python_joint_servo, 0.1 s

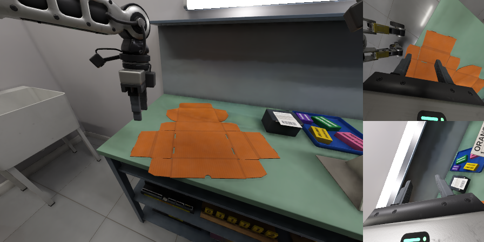R joints 160 54 -118 129 -125 109 -41, 404 -336 1275, 73 -67 -13, -51 -42 -75, 60. L joints 135 20 -126 85 -46 87 -41, 449 122 1055, -7 8 -99, 100 2 -7, 60. Torso joints 347. Base. Head 0 34. Camera 128 0 1238, 82 0 -57, 0 -100 0
right.servo_j([2.793, 0.946, -2.064, 2.260, -2.175, 1.896, -0.719])
right.gripper.move(0.060)
left.servo_j([2.356, 0.347, -2.196, 1.479, -0.805, 1.519, -0.723])
left.gripper.move(0.060)
torso.move(0.347)
base.move(0.000, 0.000, 0.000)
head.move(-0.002, 0.602)

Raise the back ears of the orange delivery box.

right.servo_j([2.662, 0.964, -2.044, 2.221, -2.202, 1.857, -0.382])
left.servo_j([2.273, 0.330, -2.192, 1.487, -0.863, 1.441, -0.350])
torso.move(0.349)
head.move(0.000, 0.599)
